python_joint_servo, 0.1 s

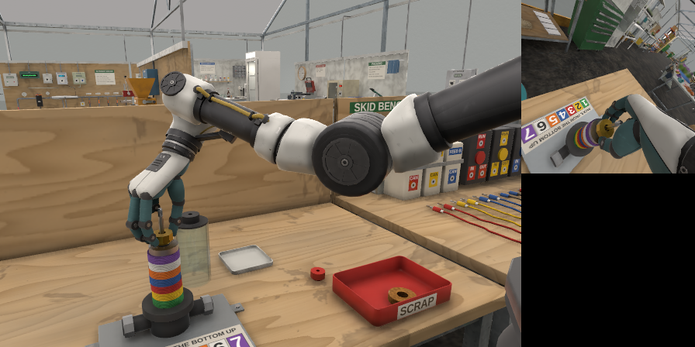R joints 56 9 53 42 -99 -70, 618 -212 167, 0 0 -100, 27 96 0, 26, tips 14 27 124, 24 68 125, 6 68 125, -10 40 60, -21 40 54. Torso joints 413. Base. Camera 227 232 413, 41 -88 -24, -91 -41 -1
arm.servo_j([0.984, 0.153, 0.930, 0.730, -1.735, -1.226])
arm.gripper.move(0.026)
arm.move_thumb(0.014, 0.027, 0.124)
arm.move_index(0.024, 0.068, 0.125)
arm.move_middle(0.006, 0.068, 0.125)
arm.move_ring(-0.010, 0.040, 0.060)
arm.move_little(-0.021, 0.040, 0.054)
torso.move(0.413)
base.move(0.000, 0.000, 0.000)

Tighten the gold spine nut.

arm.servo_j([0.839, 0.150, 1.192, 0.662, -1.655, -0.899])
arm.gripper.move(0.011)
arm.move_thumb(0.018, 0.044, 0.120)
arm.move_index(0.022, 0.059, 0.123)
arm.move_middle(0.006, 0.059, 0.123)
arm.move_ring(-0.010, 0.041, 0.058)
arm.move_little(-0.021, 0.040, 0.053)
